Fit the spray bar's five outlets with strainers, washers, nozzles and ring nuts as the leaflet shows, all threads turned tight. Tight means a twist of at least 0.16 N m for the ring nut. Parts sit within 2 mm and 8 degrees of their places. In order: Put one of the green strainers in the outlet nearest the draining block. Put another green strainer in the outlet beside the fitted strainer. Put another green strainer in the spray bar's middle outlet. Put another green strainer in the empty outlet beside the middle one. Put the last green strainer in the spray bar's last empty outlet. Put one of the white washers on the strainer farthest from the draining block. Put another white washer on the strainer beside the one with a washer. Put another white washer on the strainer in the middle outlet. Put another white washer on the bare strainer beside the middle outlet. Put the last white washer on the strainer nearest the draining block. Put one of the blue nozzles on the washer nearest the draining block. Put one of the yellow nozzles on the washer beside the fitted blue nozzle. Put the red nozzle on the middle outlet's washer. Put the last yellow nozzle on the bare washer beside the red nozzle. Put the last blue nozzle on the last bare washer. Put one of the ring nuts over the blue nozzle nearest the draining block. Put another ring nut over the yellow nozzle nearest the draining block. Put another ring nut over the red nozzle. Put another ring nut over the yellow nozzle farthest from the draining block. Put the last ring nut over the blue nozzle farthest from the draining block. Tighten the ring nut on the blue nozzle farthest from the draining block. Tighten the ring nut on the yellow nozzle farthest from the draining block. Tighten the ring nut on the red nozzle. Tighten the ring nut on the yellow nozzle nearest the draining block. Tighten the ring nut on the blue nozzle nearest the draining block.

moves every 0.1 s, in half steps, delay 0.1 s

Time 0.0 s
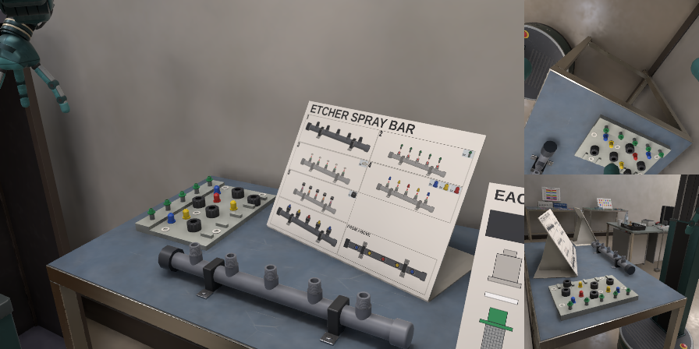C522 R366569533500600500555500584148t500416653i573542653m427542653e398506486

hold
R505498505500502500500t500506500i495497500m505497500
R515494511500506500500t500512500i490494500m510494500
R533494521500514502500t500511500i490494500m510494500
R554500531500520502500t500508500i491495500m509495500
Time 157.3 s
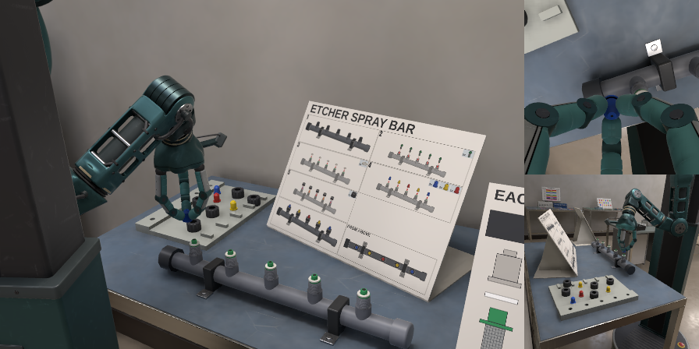C522 R459609472500600501510501401010t500487652i512507652m489506652e410583426

R515500464498508498500
R508508482
R503508493
R500504498498500500500
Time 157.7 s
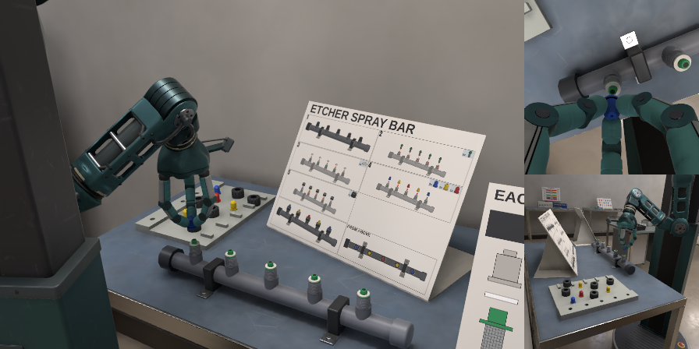C522 R461609466500600501506501400010t500487652i512507652m489506652e408583428

hold
hold
R502512500
R502524500
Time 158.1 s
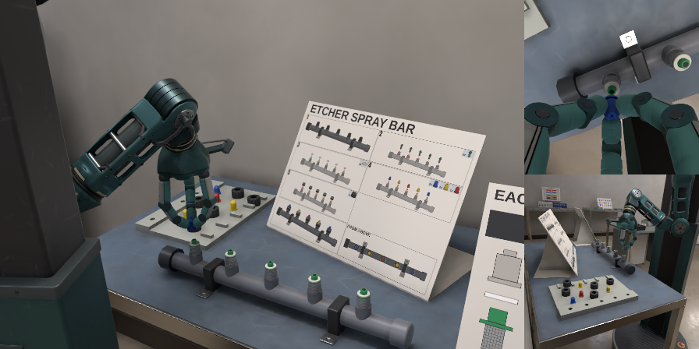C522 R461610466500600500506500400010t500487652i512507652m489506652e408583428

R500526500
R500522500
R500516502
R500512500
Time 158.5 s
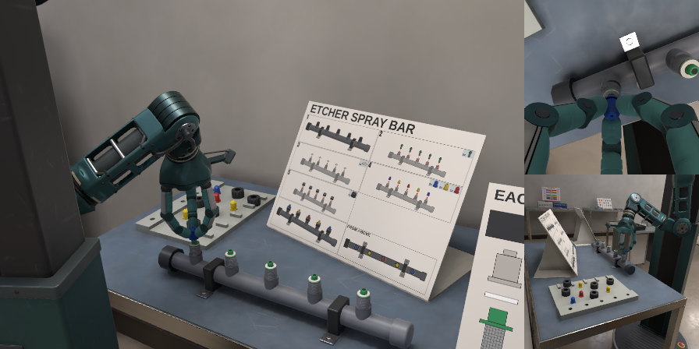C522 R461615465500600500506500400010t500487652i512507652m489506652e406582428

R500510500
R500510500
hold
R500502500
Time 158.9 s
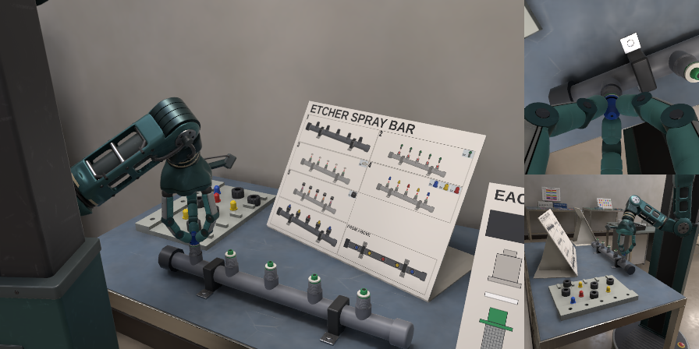C522 R461617466500600500506500400010t500487652i512507652m489506652e404582427

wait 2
Ri489493494m509494495
R500500500500502500500t500504498i495496497m505497497
R500500500500504500500t500499500i499500500m501500500
R500502500500504500500i501500500m499500500
R500502500500504500500t500499500i501501500m499501500
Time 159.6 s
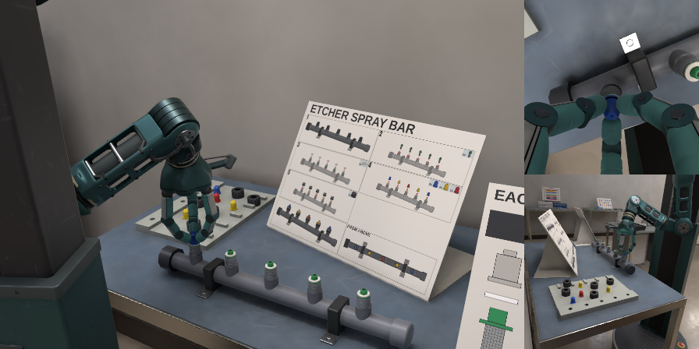C522 R462617466500600500504500400012t500485652i512507653m488507652e404582427

R500494500t500498500i502501500m498501500
R500480500500502500500t500497500i502501500m498501500
R499470513500494500500t500497500i503502500m497502500
R494464536500482500500
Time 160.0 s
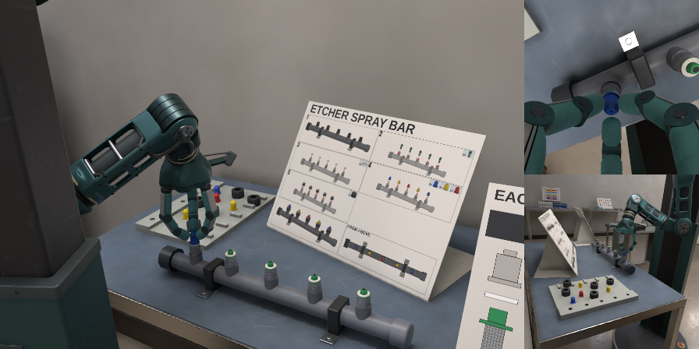C522 R461614466500600500502500400017t500483652i514508653m486508652e404582427

R486474567500468500500m498501500
R480492595500456502500t500499500
R476510614500450502500m499501500
R473522627500452502500
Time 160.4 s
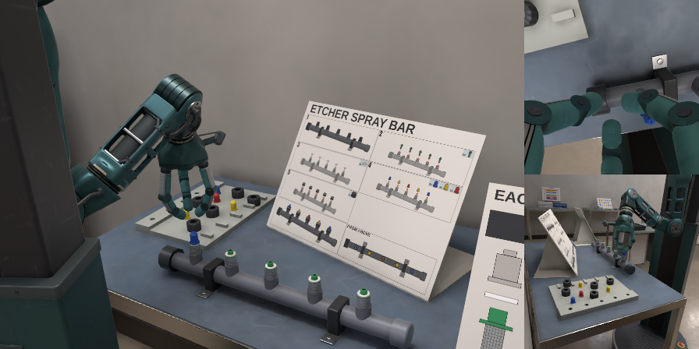C522 R458611481500600499528499404021t500481652i517510653m484509652e415584429

R470530632502456502500
R470534632502460502500
R472536623502466502500
R475536610502474502500
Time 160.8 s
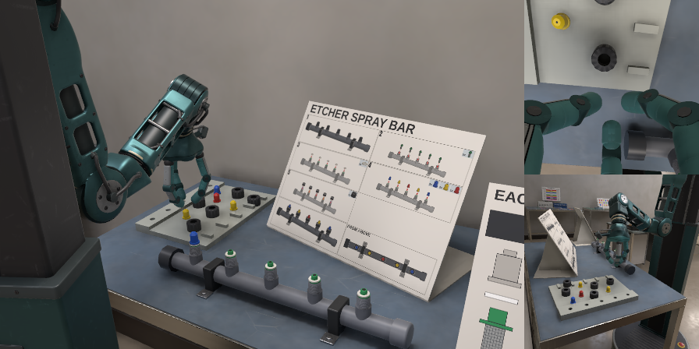C522 R452616506500600499554499416022t500481652i517510653m483510652e427583442

R481534590504480499500
R487530571504486499500
R492524547502492502500
R495520524502496502500
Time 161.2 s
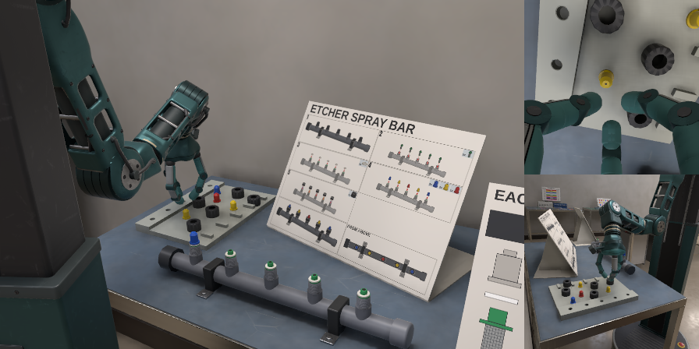C522 R448624527500600499567499426022t500481652i517510653m483510652e432581455

R498514509
R500508500
hold
hold
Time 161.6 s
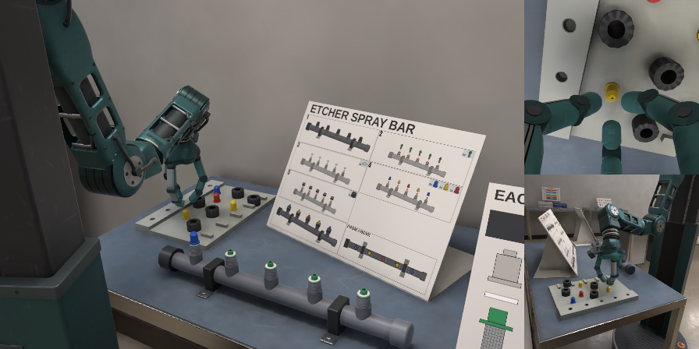C522 R447626529500600500568500427022t500481652i517510653m483510652e432580457

hold
R500514500
R500528500
R500532500
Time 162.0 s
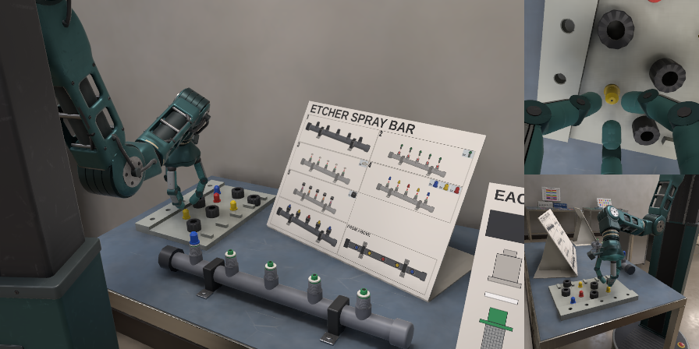C522 R447628529500600500568500427022t500481652i517510653m483510652e432580457

R500528500
R500520500
R500512500
R500506500
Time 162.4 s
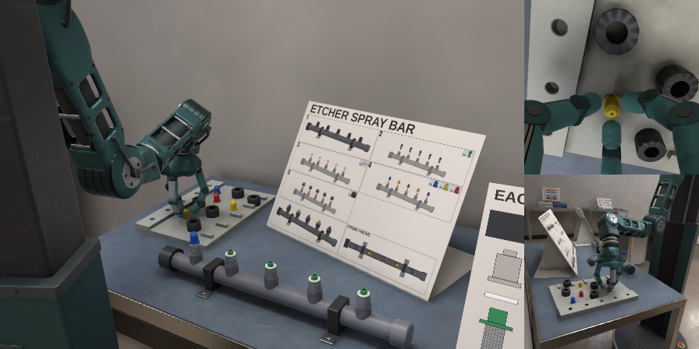C522 R447634529500600500568500427022t500481652i517510653m483510652e432580456

hold
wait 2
Rt500504500i495497499m504498500
Ri495497499
Rt500504500i496497500m504498500
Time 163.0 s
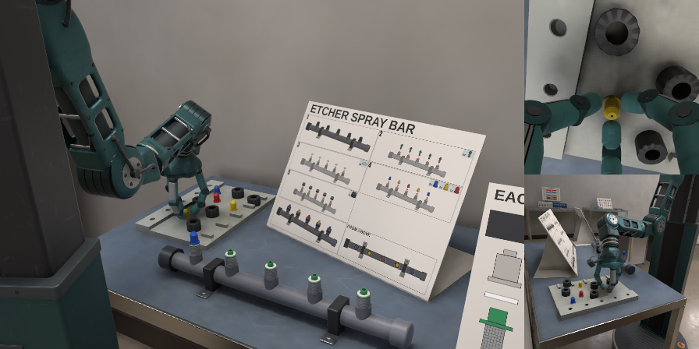C522 R447634529500600500568500427020t500482652i516509653m484509652e432580456

Rt500504500i496498500m504498500
Rt500504500i496498500m504498500
Rt500501500i498499499m502499499
Rt500504497i494497496m506496496
